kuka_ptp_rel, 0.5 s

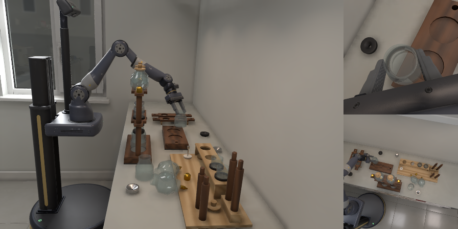R joints -2 45 73 -46 45 -99, 673 -90 970, 41 -50 -76, -77 -64 0, 53. Torso joints 493. Base. Camera 444 -1625 1399, 11 95 -28, 99 -10 5

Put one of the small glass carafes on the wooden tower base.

PTP_REL {A1 0.18, A2 -1.05, A3 2.18, A4 -0.61, A5 -0.70, A6 1.04}
GRIP(43.4)
